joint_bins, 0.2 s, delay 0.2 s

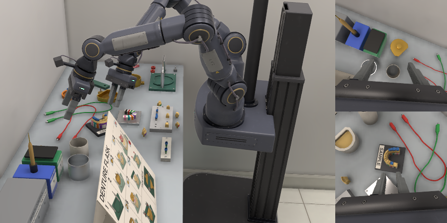R joints -21 57 28 87 130 -36 11, 481 177 843, 22 40 -89, 87 -49 0, 24. L joints 35 22 24 83 140 -49 24, 557 448 958, 41 18 -89, 41 -91 0, 81. Torso joints 425. Camera 78 1573 1640, 12 -86 -50, -99 -16 3

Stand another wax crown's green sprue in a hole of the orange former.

115 131 133 133 125 130 133 55 128 128 128 128 128 128 128 188 128
